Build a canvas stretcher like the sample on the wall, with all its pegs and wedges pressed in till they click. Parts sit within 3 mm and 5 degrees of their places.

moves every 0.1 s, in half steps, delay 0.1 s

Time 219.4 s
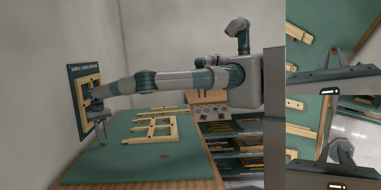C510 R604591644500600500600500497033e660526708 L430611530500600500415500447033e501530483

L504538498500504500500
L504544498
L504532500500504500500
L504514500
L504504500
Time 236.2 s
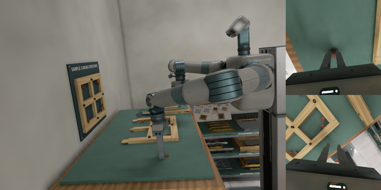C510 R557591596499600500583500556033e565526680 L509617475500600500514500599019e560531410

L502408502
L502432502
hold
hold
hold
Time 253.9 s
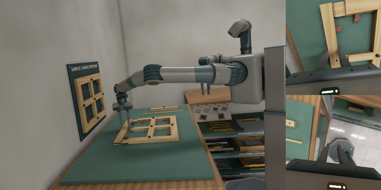C510 R618591667500600500600500498033e673526732 L457615588500600500599500489039e512525525

L536498495
L538496495
L540496495e503490488
L538496495
L536496495500500498500
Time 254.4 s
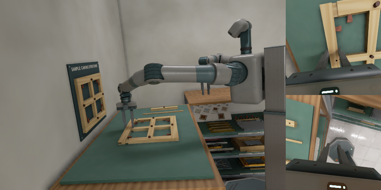C510 R618591667500600500600500498033e673526732 L465615587499600500599501489039e513523520

L532496495
L522496496
hold
hold
hold
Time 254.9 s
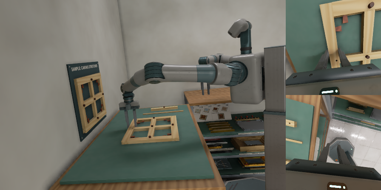C510 R618591667500600500600500498033e673526732 L468615586500600500599500489039e514523518

hold
L506498499500500500513
hold
hold
hold
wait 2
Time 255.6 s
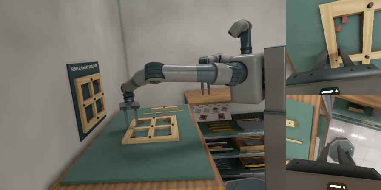C510 R618591667500600500600500498033e673526732 L469615586500600500599500489052e514523517

hold
L502466500
L504438506500502500474
L521422532500514500500
L544428565500528500500
L567446603500544500500e496466569
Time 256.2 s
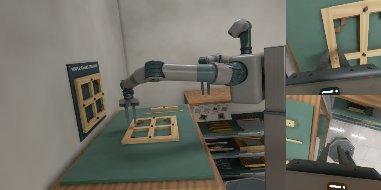C510 R618591667500600501600500498033e673526732 L469608587500600500599500487026e514520517

L583460629500556500500
L593474645500564500500
L597482648500566500500
L597490646500566500500
L597492648500566500500e507492630
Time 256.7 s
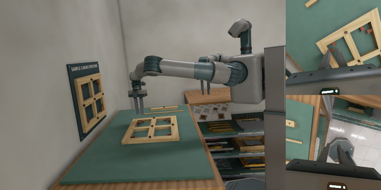C510 R618591668500600500600500498033e673526732 L485600613500600500587500450026e513514534

L597494648500566500500e514496635
L599496648502566500500e520500639
L597500648502566500500
L597500648502566500500
L597504648502566500500
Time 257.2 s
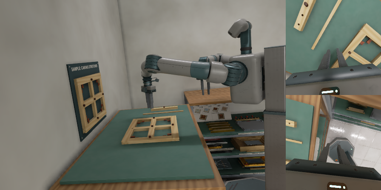C510 R618591668500600500600500498033e673526732 L505599644500600500554500416026e516513562

L597506648502566500500
L597512648502566500500
L592518643500564500500
L581524622500556500500
L562528597502544500500
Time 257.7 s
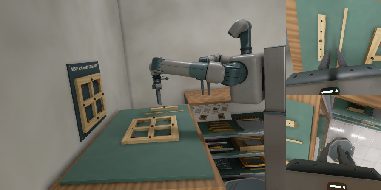C510 R618591668500600500600500498033e673526732 L524602675500600499509499400026e527518591

L539528557502526500500
L518524525
L504516506502504502500
L500510498
hold
